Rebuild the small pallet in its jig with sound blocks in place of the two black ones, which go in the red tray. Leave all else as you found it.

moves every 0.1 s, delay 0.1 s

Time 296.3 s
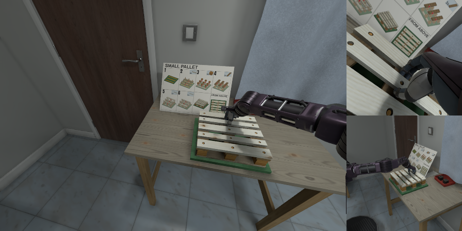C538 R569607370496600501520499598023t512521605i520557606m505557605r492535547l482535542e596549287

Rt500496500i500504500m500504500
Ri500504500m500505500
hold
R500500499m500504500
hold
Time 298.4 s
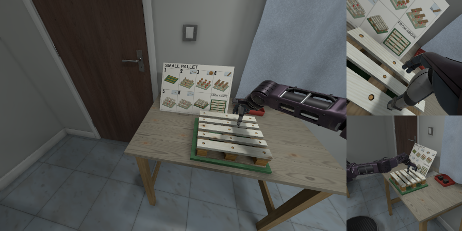C538 R579593363497600501520500598070t512498605i520581606m505580606r492534555l482532549e604544276

R534475472e519496468
R533479472499500499500
R528487475499500498500
R522495480
R512499489
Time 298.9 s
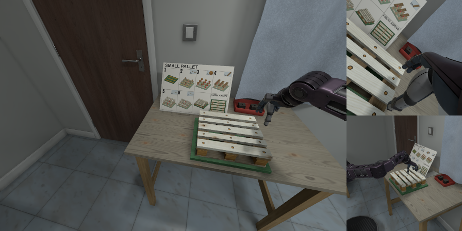C538 R595583350500600500520500598070t512498605i520581606m505580606r492534555l482532550e612544262

hold
hold
R499500500
hold
hold
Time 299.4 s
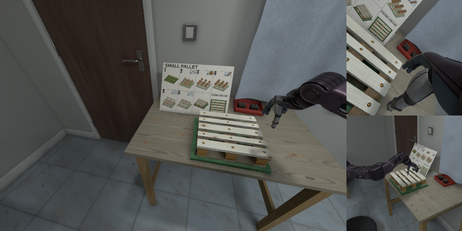C538 R597583348500600500520500598070t512498605i520581606m505580606r492534555l482532550e613545261

hold
hold
hold
hold
hold
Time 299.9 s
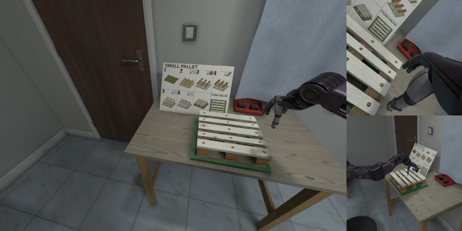C538 R597583348500600500520500598070t512498605i520581606m505580606r492534555l482532550e613545261

hold
hold
hold
hold
hold
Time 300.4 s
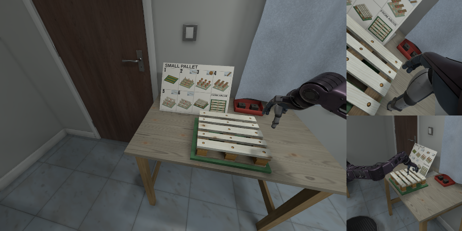C538 R597583348500600500520500598070t512498605i520581606m505580606r492534555l482532550e613545261

done
